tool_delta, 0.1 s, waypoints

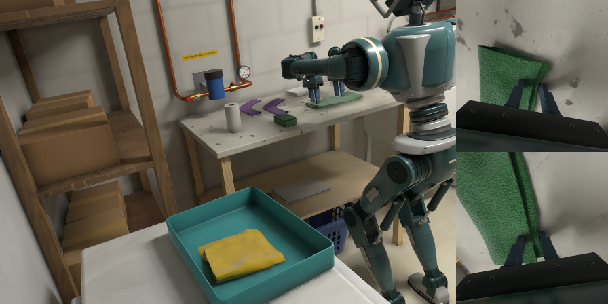R 508 493 1785, 5 99 -15, -37 16 91, 32. L 369 493 1725, 6 99 -15, -38 16 91, 32. Base. Camera 1390, -5 38 92, 99 14 0

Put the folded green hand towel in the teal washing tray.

R499495509499500500489 L500494509499500500490 B500500500
